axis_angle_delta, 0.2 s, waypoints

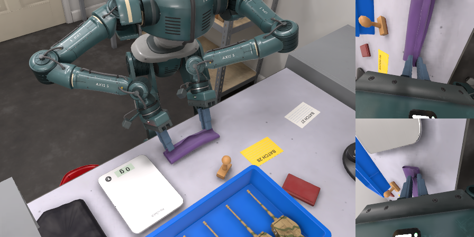R 462 -202 29, 51 26 -82, -81 -18 -56, 13. L 420 -47 28, 59 1 -81, -80 -18 -58, 13. Base. Camera 1103 -454 846, -65 28 -71, 37 93 3

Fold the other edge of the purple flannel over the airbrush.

right position: -1.3 -0.3 -0.1; rotation: -0.23 0.97 0.00 4.5
left position: -1.4 -0.4 0.1; rotation: -0.23 0.97 0.00 4.5
base: 0.0 0.0 0.0
